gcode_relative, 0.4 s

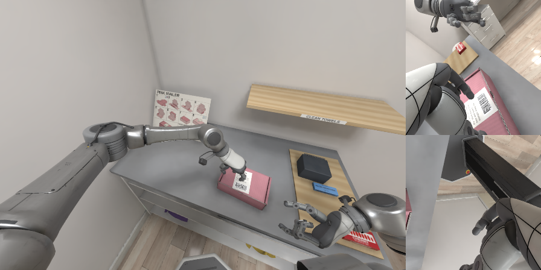R 250 -300 188, 55 82 -13, -67 35 -65, 36, tips 13 14 134, 16 87 135, 7 47 80, -11 43 71. L 439 -180 143, 9 -6 -99, 52 86 -1, 39, tips 12 -13 134, 16 -89 135, 7 -47 80, -11 -44 71. Base. Head -7 42. Camera 136 -13 682, 73 -9 -68, -12 -99 0

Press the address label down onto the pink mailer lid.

T2 G91 G1 X35.9 Y61.3 Z34.0 A0.2 B0.1 C-3.1 S39.5
